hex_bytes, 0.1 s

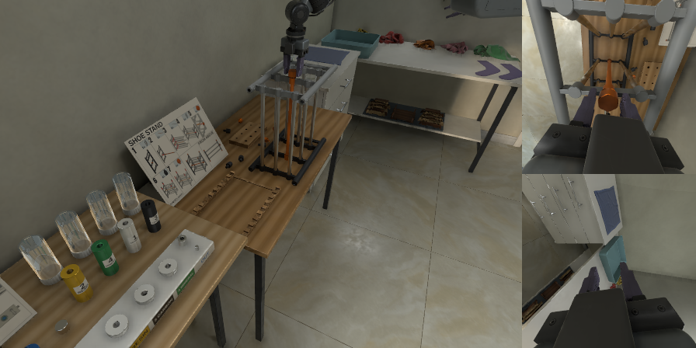R 1105 394 2047, -68 50 54, -41 -87 29, 40. L 126 443 1204, 0 100 -1, -83 0 56, 45. Base. Camera 862, 0 62 78, 100 0 0

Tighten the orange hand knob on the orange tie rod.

800800800800800800935800800800806803583788800800800
